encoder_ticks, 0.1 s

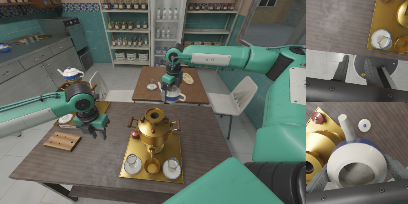R joints 116 62 -113 107 -79 86 21, 551 -366 1048, 1 0 -100, 36 -93 1, 107. L joints 90 23 -89 109 90 -92 -130, 501 21 991, 0 1 -100, -58 -82 -1, 33. Torso joints 634. Base. Head -27 40. Camera 131 -42 1434, 68 -35 -65, -46 -89 0
3367,2757,762,3265,1144,3031,2284,107,3069,2311,1040,3284,3068,1005,572,33,634,0,0,2048,1735,2504

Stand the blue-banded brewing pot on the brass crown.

3391,2722,789,3327,1180,3046,2215,93,3069,2311,1041,3284,3069,1005,572,33,633,0,0,2048,1736,2504
